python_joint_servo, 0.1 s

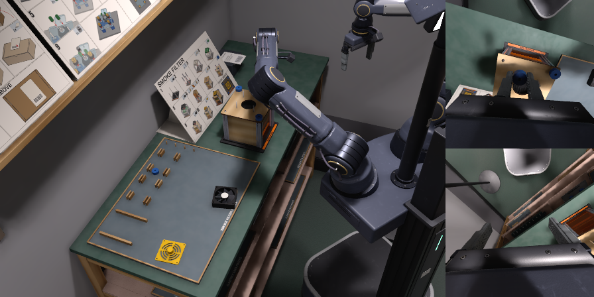R joints -23 10 10 99 -19 83 38, 362 -105 328, 0 0 -100, 0 100 0, 110. L joints 20 40 50 81 -48 85 80, 521 184 233, 0 0 -100, -70 71 0, 26. Torso joints 579. Base. Camera -674 1019 1345, 64 -33 -70, -52 -85 -7
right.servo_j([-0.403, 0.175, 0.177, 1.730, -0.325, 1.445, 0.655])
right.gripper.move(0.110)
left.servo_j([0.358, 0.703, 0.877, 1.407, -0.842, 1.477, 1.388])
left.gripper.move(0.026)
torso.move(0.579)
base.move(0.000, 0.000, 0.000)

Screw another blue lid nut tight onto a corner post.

right.servo_j([-0.403, 0.174, 0.177, 1.728, -0.324, 1.447, 0.654])
left.servo_j([0.264, 0.799, 0.840, 1.330, -0.881, 1.477, 1.513])
left.gripper.move(0.000)
